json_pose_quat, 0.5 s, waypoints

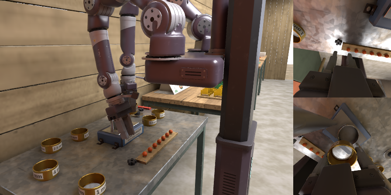R 334 -12 919, -1 0 -100, 81 -59 0, 81. L 224 161 873, -38 0 -93, -1 -100 0, 32. Base. Camera -226 785 1210, 49 -84 -24, -87 -50 -2
{"right": {"position": [0.334, -0.012, 0.919], "rotation": [0.001, -0.890, -0.455, 0.003], "gripper": 0.081}, "left": {"position": [0.224, 0.161, 0.873], "rotation": [0.000, -0.981, 0.006, 0.192], "gripper": 0.032}, "base": [0.000, 0.000, 0.000]}

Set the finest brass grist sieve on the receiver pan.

{"right": {"position": [0.379, -0.005, 0.921], "rotation": [-0.003, -0.891, -0.455, 0.003], "gripper": 0.070}}
